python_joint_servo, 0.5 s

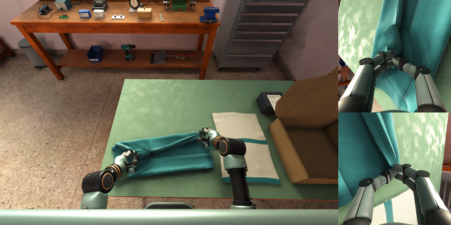R joints -14 -3 110 14 -60 -7, 476 -170 32, 59 23 -77, 80 -4 60, 0, tips 0 -4 141, 12 5 144, -12 6 144. L joints -36 -6 125 17 -54 3, 359 158 38, 59 -27 -76, -80 -32 -51, 0, tips 0 4 141, 12 -6 144, -12 -6 144. Torso joints 758. Base. Head 0 54. Camera 124 0 729, 58 0 -81, 0 -100 0
right.servo_j([-0.250, -0.052, 1.926, 0.236, -1.042, -0.125])
right.gripper.move(0.000)
right.move_thumb(0.000, -0.004, 0.141)
right.move_index(0.012, 0.005, 0.144)
right.move_middle(-0.012, 0.006, 0.144)
left.servo_j([-0.634, -0.102, 2.187, 0.303, -0.941, 0.059])
left.gripper.move(0.000)
left.move_thumb(0.000, 0.004, 0.141)
left.move_index(0.012, -0.006, 0.144)
left.move_middle(-0.012, -0.006, 0.144)
torso.move(0.758)
base.move(0.000, 0.000, 0.000)
head.move(0.001, 0.949)

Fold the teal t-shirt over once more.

right.servo_j([-0.247, -0.053, 1.926, 0.235, -1.044, -0.124])
right.move_thumb(0.000, 0.016, 0.128)
right.move_index(0.012, -0.012, 0.135)
right.move_middle(-0.012, -0.012, 0.134)
left.servo_j([-0.617, -0.101, 2.177, 0.299, -0.947, 0.065])
left.move_thumb(0.000, -0.016, 0.128)
left.move_index(0.012, 0.012, 0.135)
left.move_middle(-0.012, 0.013, 0.134)
